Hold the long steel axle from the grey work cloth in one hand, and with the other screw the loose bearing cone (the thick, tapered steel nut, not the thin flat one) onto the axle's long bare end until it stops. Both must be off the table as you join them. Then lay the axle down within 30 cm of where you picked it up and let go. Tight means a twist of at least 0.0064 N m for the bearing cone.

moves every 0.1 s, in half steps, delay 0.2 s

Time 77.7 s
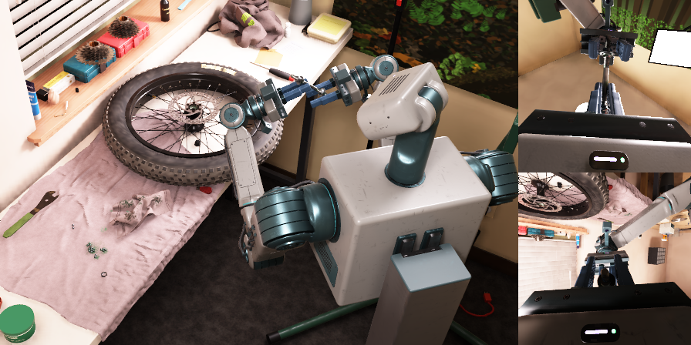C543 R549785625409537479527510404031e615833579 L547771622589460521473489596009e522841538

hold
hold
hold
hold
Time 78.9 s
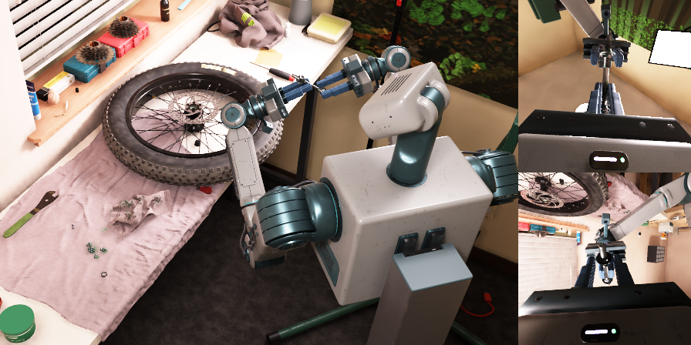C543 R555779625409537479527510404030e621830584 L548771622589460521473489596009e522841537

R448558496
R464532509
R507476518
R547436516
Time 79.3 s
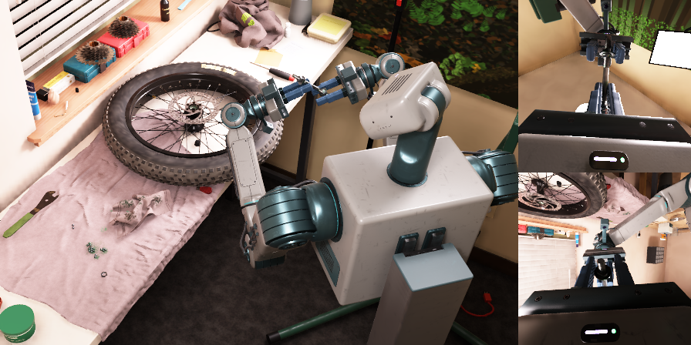C543 R551785624410536478527510404030e616833579 L548771622589460521473490596009e522841538

R557434500
R541462484
R492516475
R451558475
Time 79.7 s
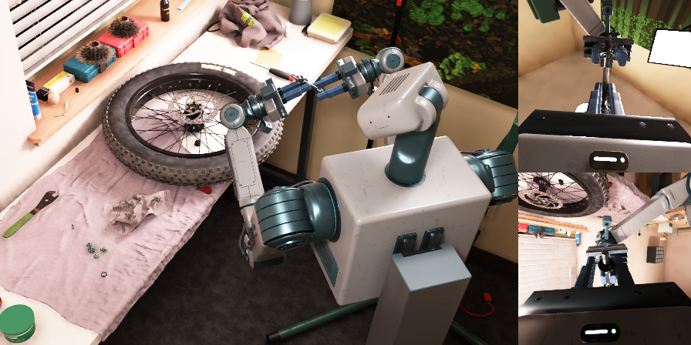C543 R553780626410537478528510404031e619830584 L548771622589460521472489595009e522841537

R441560491
R459532507500500500500
R507478518
R550436516
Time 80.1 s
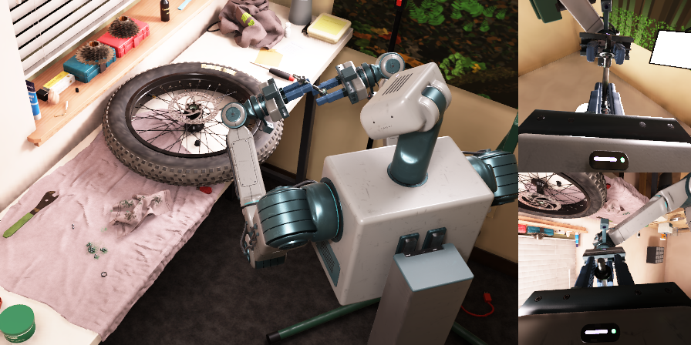C543 R551785623410536478527510404030e616833579 L548771622589460520473489596009e522841538

R559434503
R540462485
R492516475
R450558477
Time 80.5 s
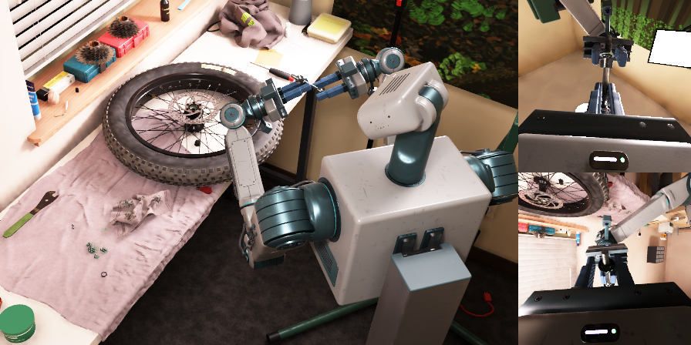C543 R553780626410537478527510404030e619830584 L548771622589460521472489595009e522841537

R441560491
R459532507
R510476518
R551436518
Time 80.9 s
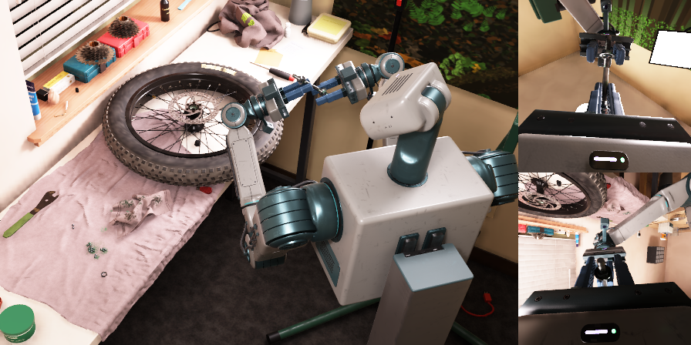C543 R550785623409536478527510404030e616833579 L548771622589460521473489596009e522841538

R560434500
R539462484
R491516474
R450558477
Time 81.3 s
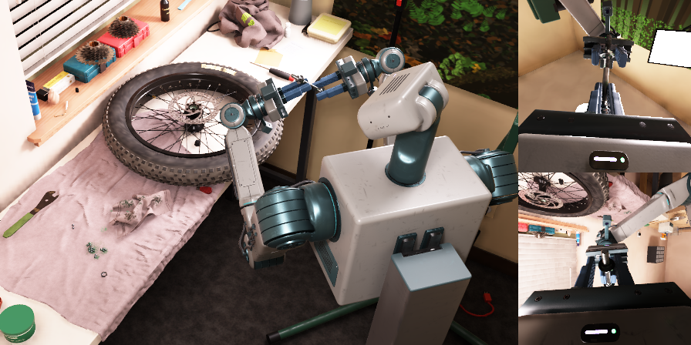C543 R553780626410537478527510404030e619830584 L548771622589460521472489595009e522841537

R442560493
R461532509
R508478519
R550436516
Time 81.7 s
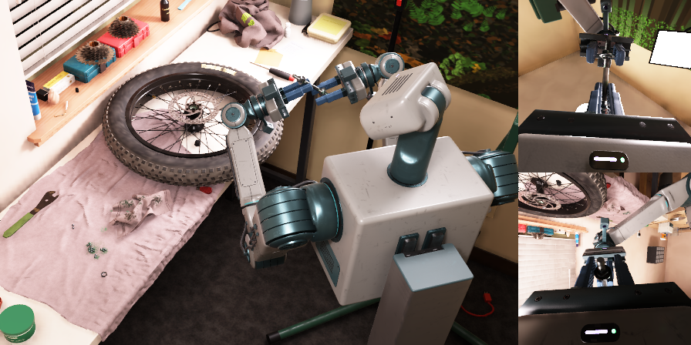C543 R550784623409536478527510404030e615833579 L548771622589460521473489596009e522841538

R558434501
R540462483
R491516474
R450558477
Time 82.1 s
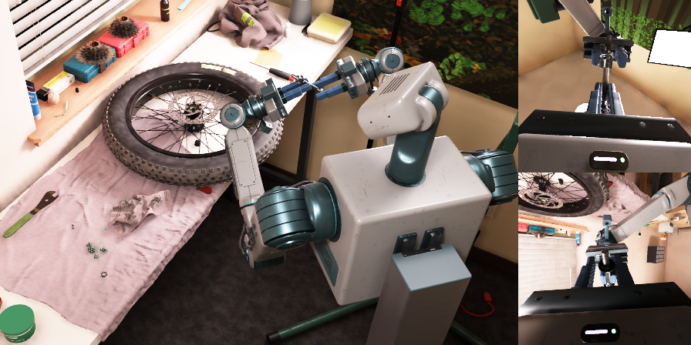C543 R553779626410537478527510404030e619830584 L548771622589460521472489595009e522841537

R442560493
R461532509
R510476518
R550436516
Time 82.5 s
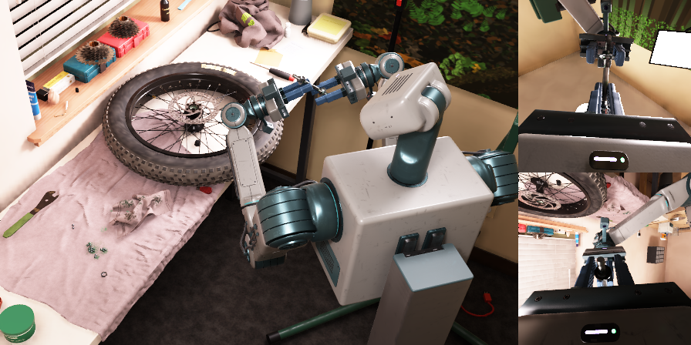C543 R550784623409536478527510404030e615833579 L548771622589460521473489596009e522841538

R558434501
R539462484
R491516474
R451558475
